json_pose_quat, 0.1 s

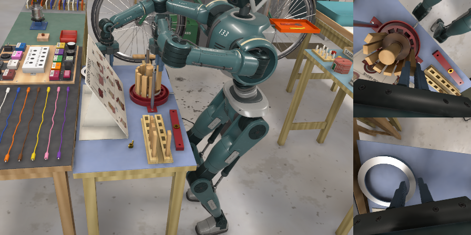R 564 -340 45, 0 0 -100, -95 -32 0, 28. L 348 -47 182, 0 0 -100, -48 88 0, 11. Base. Camera 598 1235 872, -22 -78 -59, -98 20 9
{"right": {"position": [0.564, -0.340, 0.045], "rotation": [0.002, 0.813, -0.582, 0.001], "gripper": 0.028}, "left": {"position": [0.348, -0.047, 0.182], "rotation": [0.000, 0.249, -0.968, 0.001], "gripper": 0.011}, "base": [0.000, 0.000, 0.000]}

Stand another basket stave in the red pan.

{"right": {"position": [0.564, -0.341, 0.045]}, "left": {"position": [0.348, -0.046, 0.179], "rotation": [-0.001, 0.251, -0.968, 0.002], "gripper": 0.000}}
